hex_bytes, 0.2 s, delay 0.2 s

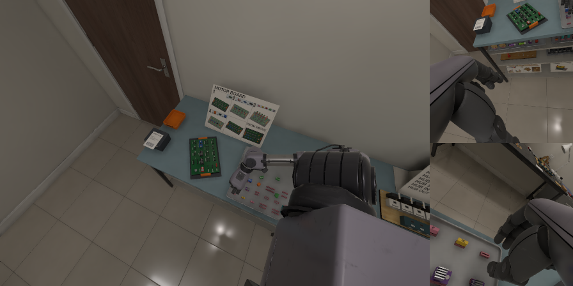R 127 856 215, -5 100 -4, -56 -6 -83, 28, tips 15 25 124, 22 68 126, 5 68 125, -11 40 66, -27 38 59. L -290 567 -236, 18 97 -17, 14 -20 -97, 96, tips 15 12 123, 26 -105 124, 5 -106 125, -16 -106 122, -40 -102 103. Base. Head -64 60. Camera 936, 0 87 50, 100 0 0

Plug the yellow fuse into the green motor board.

87182A8C28097EB773B48800800800800800800800800800800800800800800800800800800800800800000800800800800800800800800800800800800800800800800800800800800
